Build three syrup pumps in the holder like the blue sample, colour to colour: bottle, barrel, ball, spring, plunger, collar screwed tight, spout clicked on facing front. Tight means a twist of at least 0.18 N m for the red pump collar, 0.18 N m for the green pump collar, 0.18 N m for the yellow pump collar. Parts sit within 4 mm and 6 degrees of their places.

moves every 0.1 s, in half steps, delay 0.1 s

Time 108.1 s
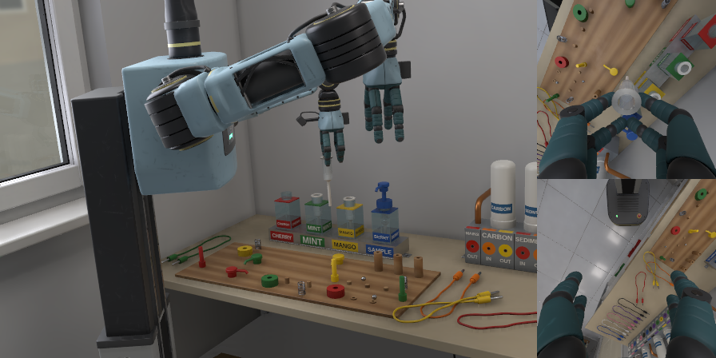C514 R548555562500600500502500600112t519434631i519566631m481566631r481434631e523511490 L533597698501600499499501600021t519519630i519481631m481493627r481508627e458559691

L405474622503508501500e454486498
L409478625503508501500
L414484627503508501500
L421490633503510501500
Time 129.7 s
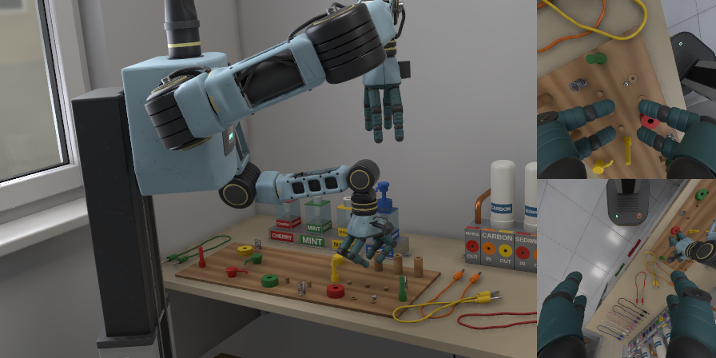C514 R548555562500600500502500600112t519434631i519566631m481566631r481434631e523511490 L545648623500600500414500450024t519520609i519480609m481480609r481520609e473598649

L499576503
L499590503500500500500
L498588501
L496574502
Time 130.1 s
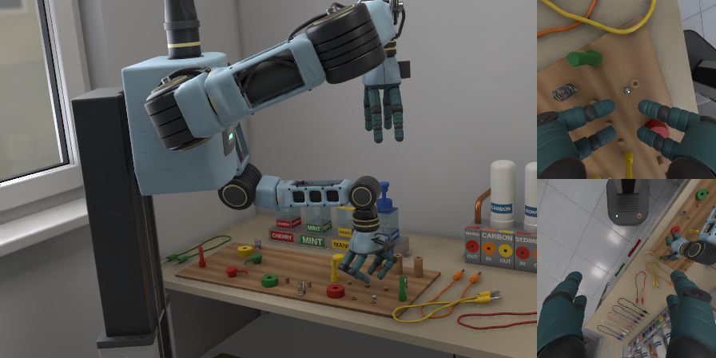C514 R548555562500600500502500600112t519434631i519566631m481566631r481434631e523511490 L545660624500600500414500450024t519520609i519480609m481480609r481520609e473598647

L497554499
L497538499
L497522499
hold
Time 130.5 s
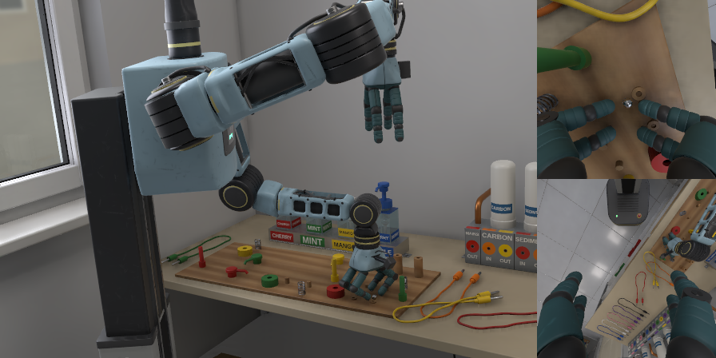C514 R548555562500600500502500600112t519434631i519566631m481566631r481434631e523511490 L545669624500600500414500450024t519520609i519480609m481480609r481520609e473599645

hold
Li500505500m500505500r500495500
hold
hold
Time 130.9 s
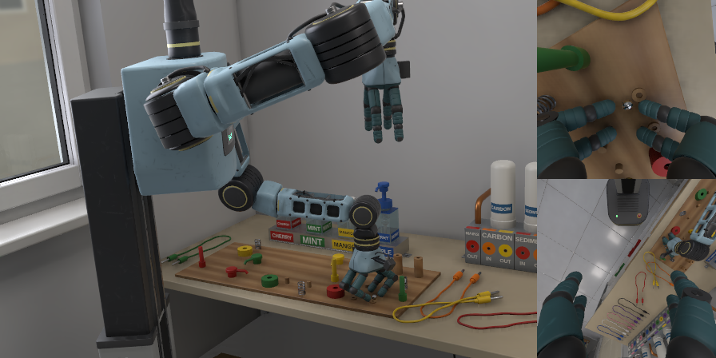C514 R548555562500600500502500600112t519434631i519566631m481566631r481434631e524511490 L545669624500600500414500450022t519520609i519482609m481482609r481519609e473599645

Li500504501m500504501r500496501
Li500504501m500504501r500496501
Li500504501m500504501r500496501
Li500500501m500500501r500499500
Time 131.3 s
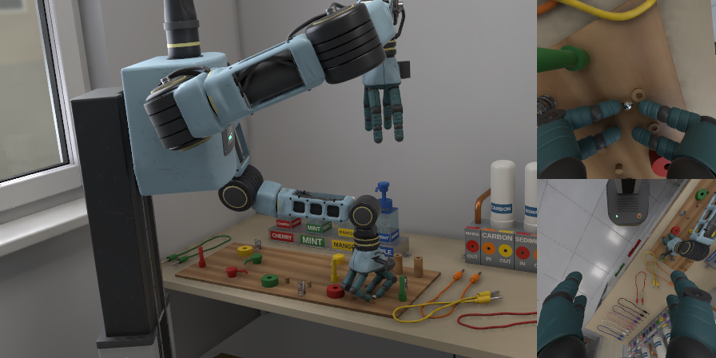C514 R548555562500600500502500600112t519434631i519566631m481566631r481434631e524511490 L545669624500600500414500450017t519520609i519487609m481487609r481514609e473599645

Lt500499500i500501499m500501499r500499499
hold
Lt500498500i500501499m500501499r500499499
hold
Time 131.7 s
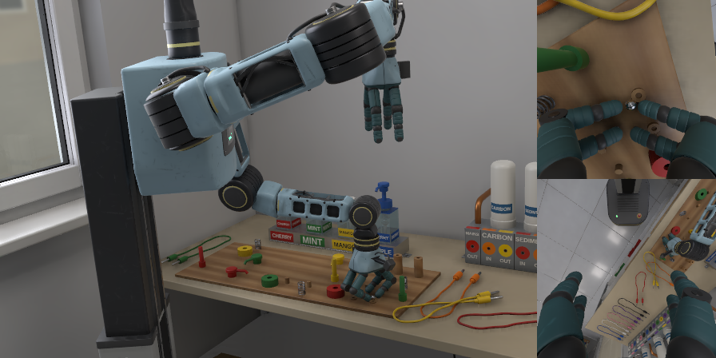C514 R548555562500600500502500600112t519434631i519566631m481566631r481434631e524511490 L545669624500600500414500450015t519519608i519488608m481488608r481512608e473599645

hold
hold
Li500501500m500501500
Lt500499500
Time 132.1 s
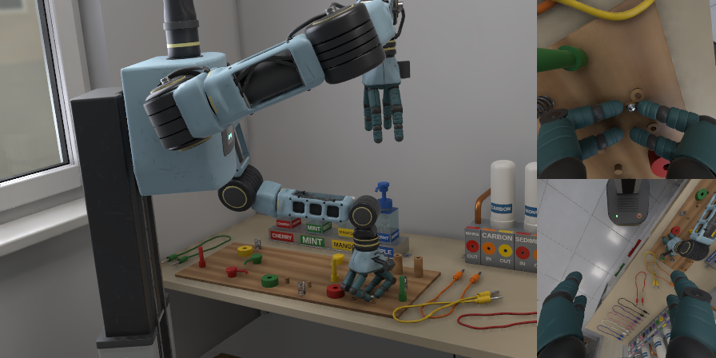C514 R548555562500600500502500600112t519434631i519566631m481566631r481434631e524511490 L545669624500600500413500450014t519519608i519488608m481488608r481512608e473599645

hold
Lr500499500
hold
Lt500498500
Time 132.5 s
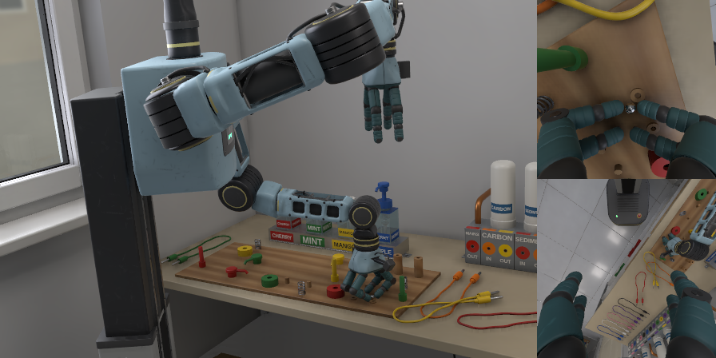C514 R548555562500600500502500600112t519434631i519566631m481566631r481434631e524511490 L545669624500600500413500450013t519519608i519489608m481489608r481511608e473599645

hold
hold
hold
hold
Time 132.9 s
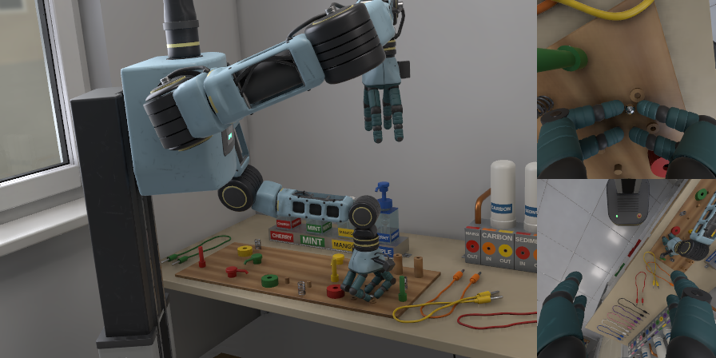C514 R547555562500600500502500600112t519434631i519566631m481566631r481434631e524511490 L545669624500600500413500450013t519518608i519489608m481489608r481511608e473599645

hold
hold
hold
hold
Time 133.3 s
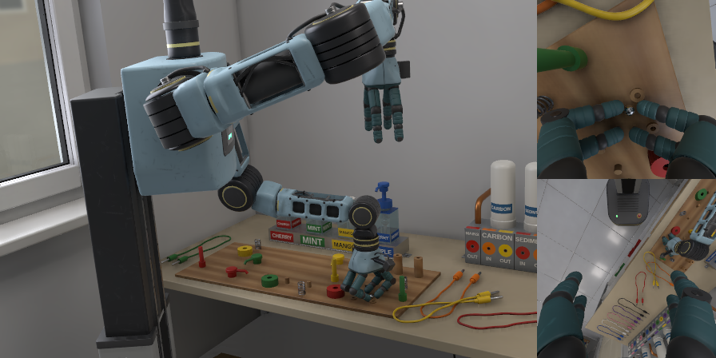C514 R548555562500600500502500600112t519434631i519566631m481566631r481434631e524511490 L545669624500600500413500450013t519518608i519489608m481489608r481511608e473599645

hold
hold
hold
hold
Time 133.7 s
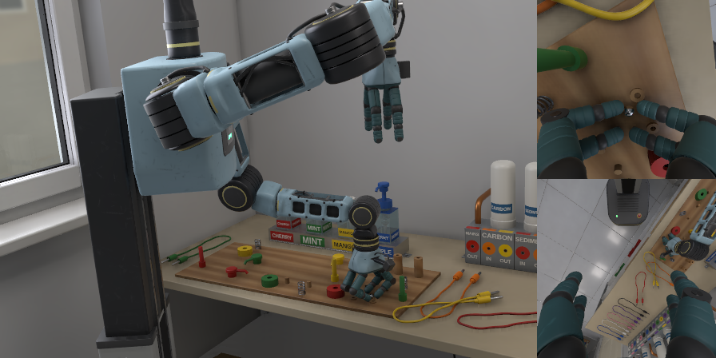C514 R548555562500600500502500600112t519434631i519566631m481566631r481434631e524511490 L545669624500600500413500450013t519518608i519489608m481489608r481511608e473599645

hold
hold
hold
hold
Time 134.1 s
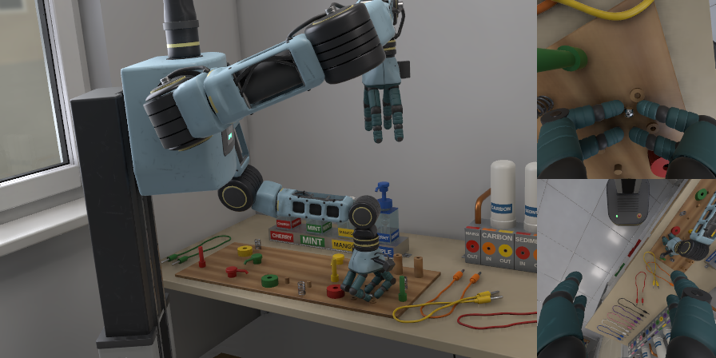C514 R548555562500600500502500600112t519434631i519566631m481566631r481434631e524511490 L545669624500600500413500450013t519518608i519489608m481489608r481511608e473599645

hold
hold
hold
hold
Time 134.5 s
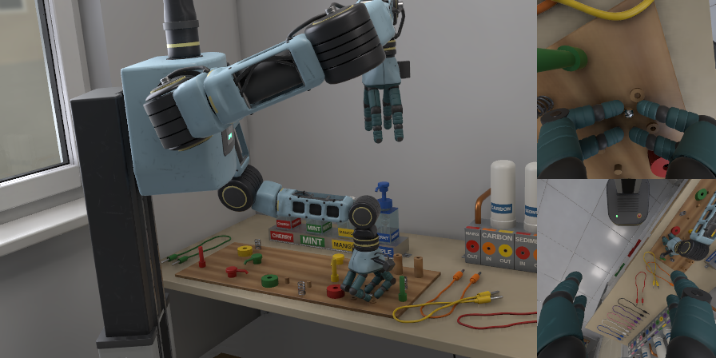C514 R548555562500600500502500600112t519434631i519566631m481566631r481434631e524511490 L545669624500600500413500450013t519518608i519489608m481489608r481511608e473599645

hold
hold
hold
hold
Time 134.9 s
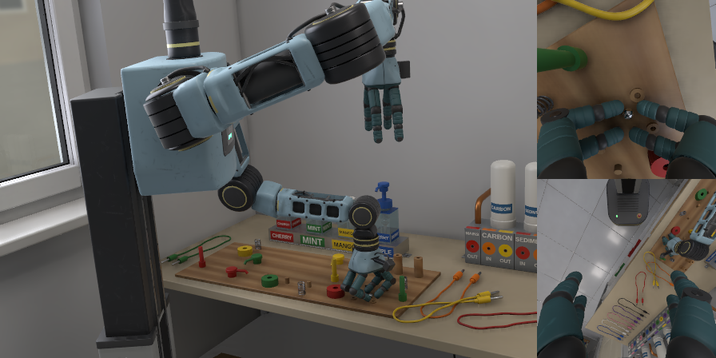C514 R548555562500600500502500600112t519434631i519566631m481566631r481434631e524511490 L545669624500600500413500450013t519518608i519489608m481489608r481511608e473599645

hold
hold
hold
hold
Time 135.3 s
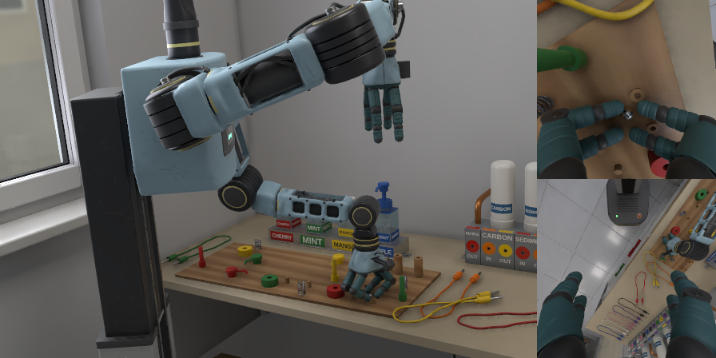C514 R548555562500600500502500600112t519434631i519566631m481566631r481434631e524511490 L545669624500600500413500450013t519518608i519489608m481489608r481511608e473599645

hold
hold
hold
hold
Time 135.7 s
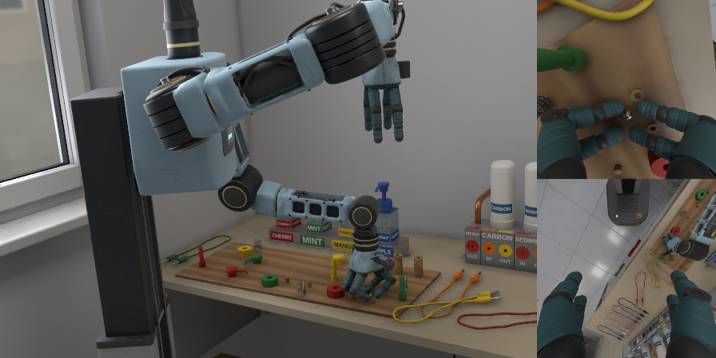C514 R548555562500600500502500600112t519434631i519566631m481566631r481434631e524511490 L545669624500600500413500450013t519518608i519489608m481489608r481511608e473599645

hold
hold
hold
hold
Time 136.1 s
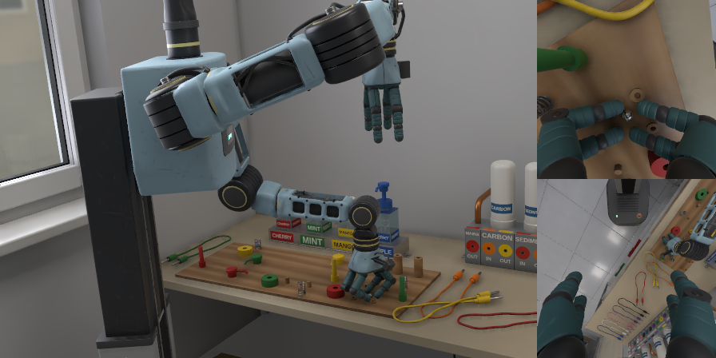C514 R548555562500600500502500600112t519434631i519566631m481566631r481434631e524511490 L545669624500600500413500450013t519518608i519489608m481489608r481511608e473599645

hold
hold
hold
hold
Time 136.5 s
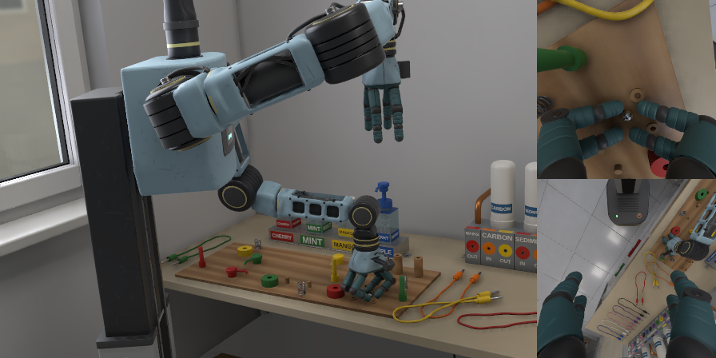C514 R548555562500600500502500600112t519434631i519566631m481566631r481434631e524511490 L545669624500600500413500450013t519518608i519489608m481489608r481511608e473599645

hold
hold
hold
hold
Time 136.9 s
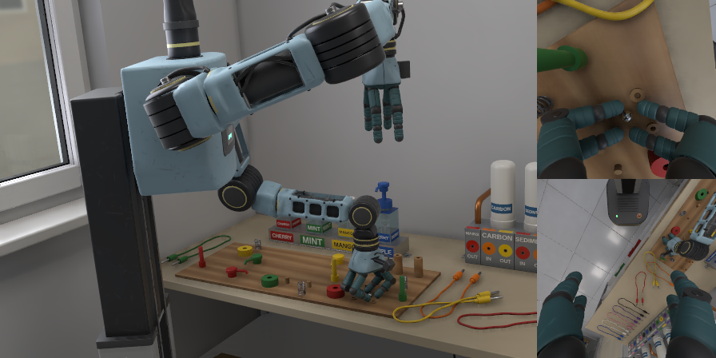C514 R548555562500600500502500600112t519434631i519566631m481566631r481434631e524511490 L545669624500600500413500450013t519518608i519489608m481489608r481511608e473599645

hold
hold
hold
hold
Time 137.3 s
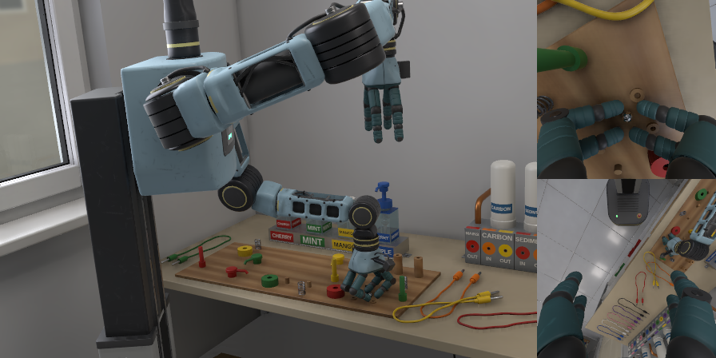C514 R548555562500600500502500600112t519434631i519566631m481566631r481434631e524511490 L545669624500600500413500450013t519518608i519489608m481489608r481511608e473599645

hold
hold
hold
hold
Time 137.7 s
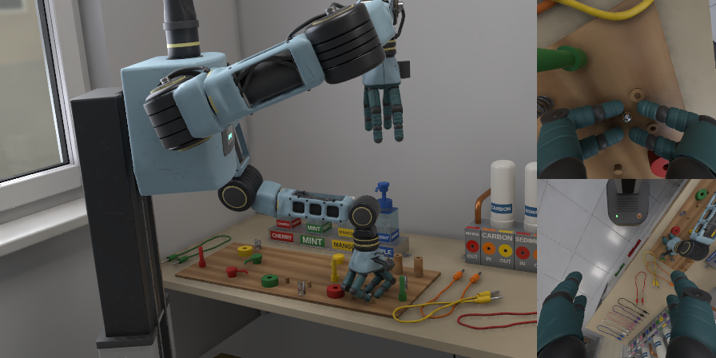C514 R548555562500600500502500600112t519434631i519566631m481566631r481434631e524511490 L545669624500600500413500450013t519518608i519489608m481489608r481511608e473599645

hold
hold
hold
hold
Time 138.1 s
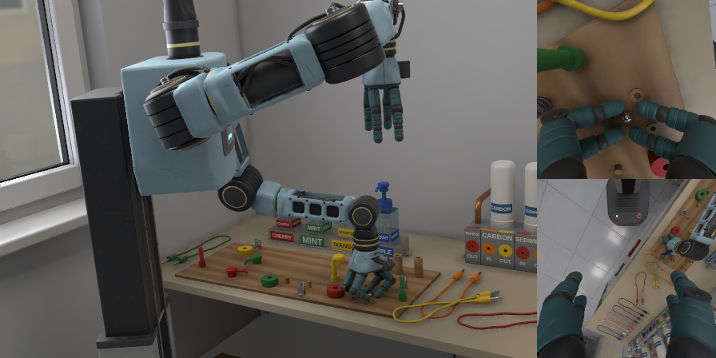C514 R548555562500600500502500600112t519434631i519566631m481566631r481434631e524511490 L545669624500600500413500450013t519518608i519489608m481489608r481511608e473599645

hold
hold
hold
hold
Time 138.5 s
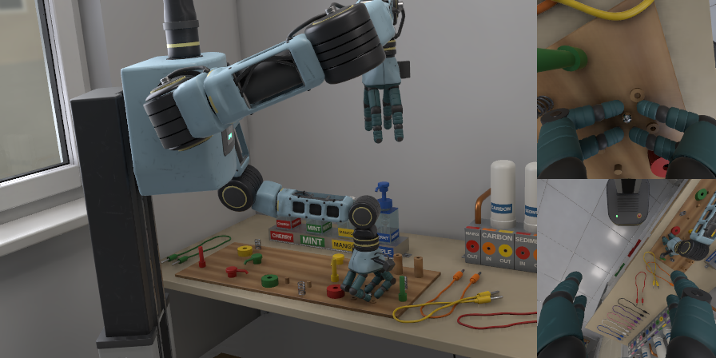C514 R548555562500600500502500600112t519434631i519566631m481566631r481434631e524511490 L545669624500600500413500450013t519518608i519489608m481489608r481511608e473599645

hold
hold
hold
hold
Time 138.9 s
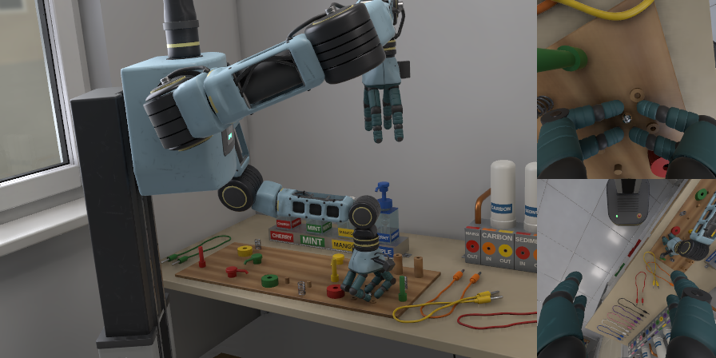C514 R548555562500600500502500600112t519434631i519566631m481566631r481434631e524511490 L545669624500600500413500450013t519518608i519489608m481489608r481511608e473599645

hold
hold
hold
hold
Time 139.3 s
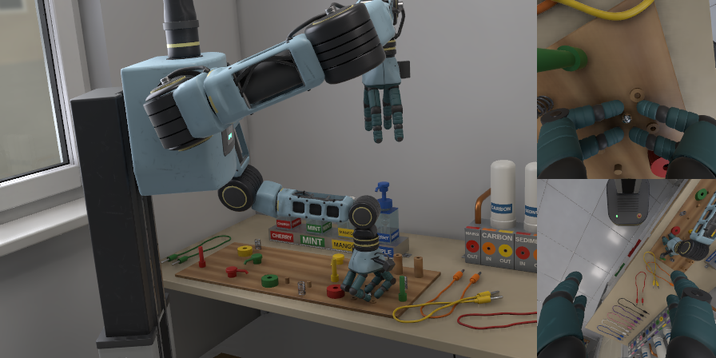C514 R548555562500600500502500600112t519434631i519566631m481566631r481434631e524511490 L545669624500600500413500450013t519518608i519489608m481489608r481511608e473599645

hold
hold
hold
hold
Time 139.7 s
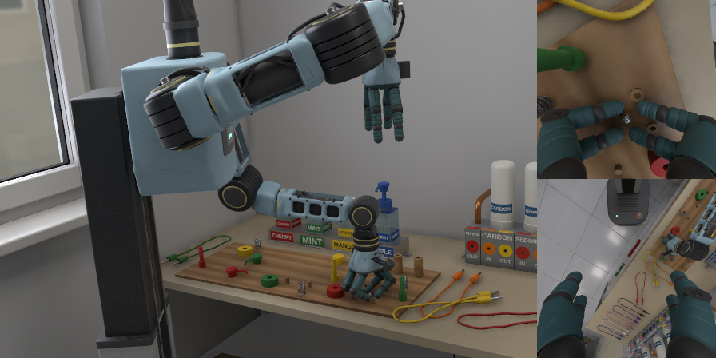C514 R548555562500600500502500600112t519434631i519566631m481566631r481434631e524511490 L545669624500600500413500450013t519518608i519489608m481489608r481511608e473599645

hold
hold
hold
hold
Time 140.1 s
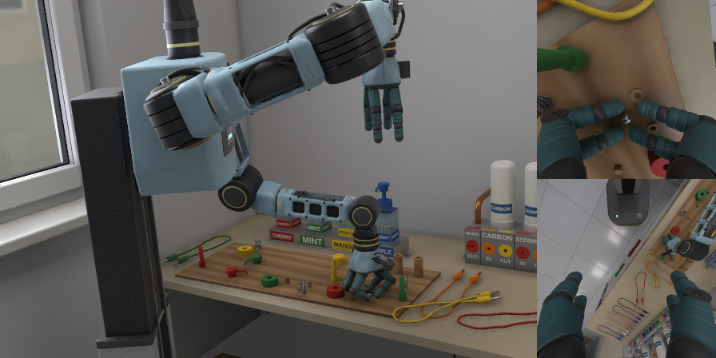C514 R548555562500600500502500600112t519434631i519566631m481566631r481434631e524511490 L545669624500600500413500450013t519518608i519489608m481489608r481511608e473599645

hold
hold
hold
hold
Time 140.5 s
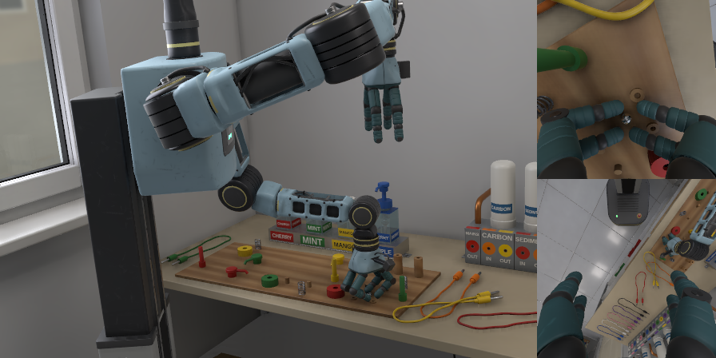C514 R548555562500600500502500600112t519434631i519566631m481566631r481434631e524511490 L545669624500600500413500450013t519518608i519489608m481489608r481511608e473599645

hold
hold
hold
hold
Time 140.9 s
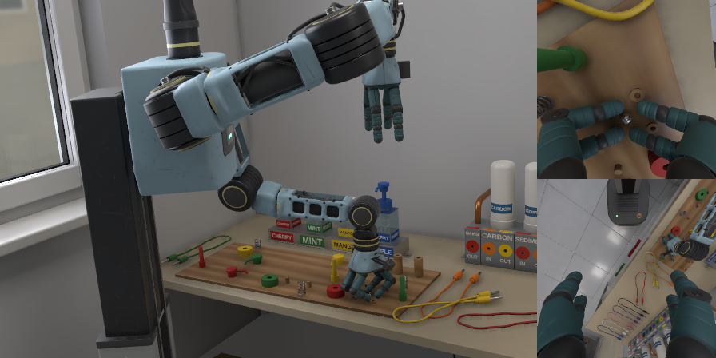C514 R548555562500600500502500600112t519434631i519566631m481566631r481434631e524511490 L545669624500600500413500450013t519518608i519489608m481489608r481511608e473599645

hold
L501498502t500499500
L501496502i500499500m500499500r500502500
L501486502t500500501i500495501m500495501r500505501
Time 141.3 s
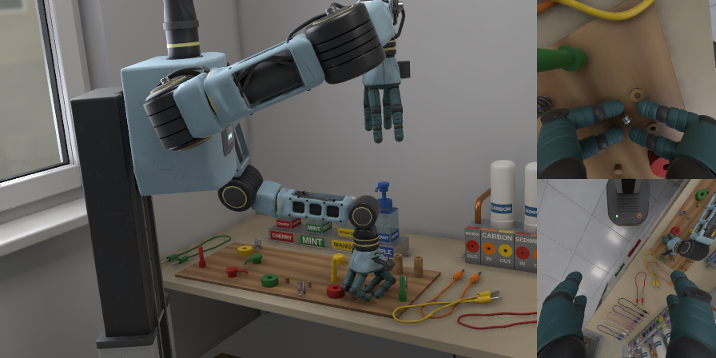C514 R548555562500600500502500600112t519434631i519566631m481566631r481434631e524511490 L545669624500600500413500450013t519518608i519489608m481489608r481511608e473599645

L499474503500498500500t500501500i500491501m500491501r500508501
L494468507500490500500t500501500r500508501
L486468512500480500500
L481476517501474502500
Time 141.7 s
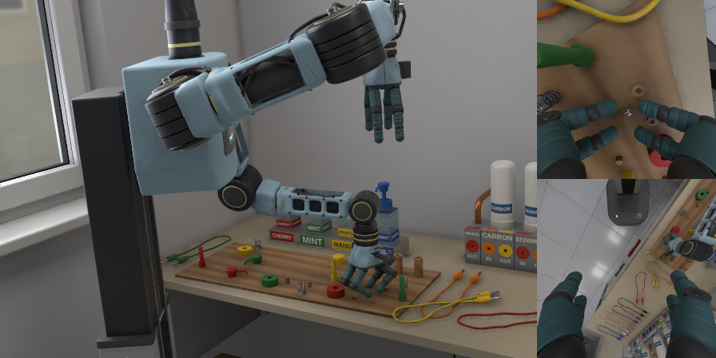C514 R548555562500600500502500600112t519434631i519566631m481566631r481434631e524511490 L545666625500600500415500448021t519519609i519482609m481482609r481518609e472599646

L480484519501472502500
L486492514500478500500
hold
hold
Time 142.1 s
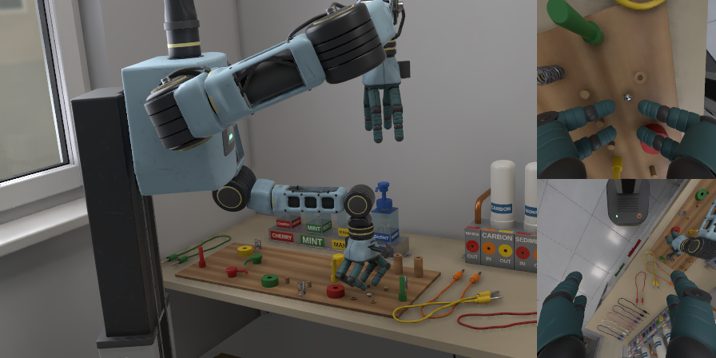C514 R548555562500600500502500600112t519434631i519566631m481566631r481434631e523511490 L542663627500600500423500436023t519520609i519480609m481480609r481520609e469599646

hold
hold
L495514498500496500500
L494530496500494500500
L494536496
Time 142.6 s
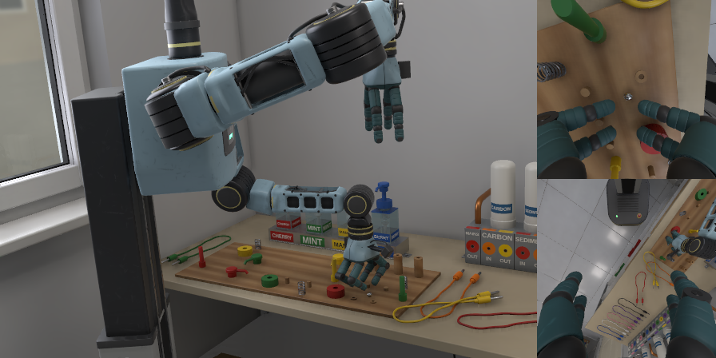C514 R548555562500600500502500600112t519434631i519566631m481566631r481434631e524511490 L542664627500600500424500435023t519520609i519480609m481480609r481520609e468599646

L497532497502496499500
hold
L497510499
L497502499500500500500
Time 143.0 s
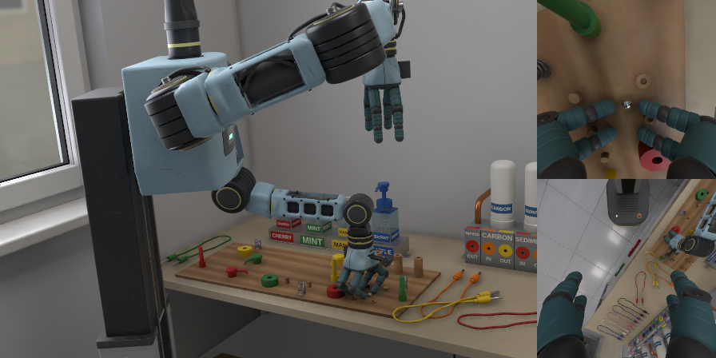C514 R548555562500600500502500600112t519434631i519566631m481566631r481434631e524511490 L542669627500600500426500433023t519520609i519481609m481480609r481520609e469600645

Lt500496501i500504501m500505501r500495501
L497502499
Lt500495500
Lt500495500i500505500m500505500r500495500
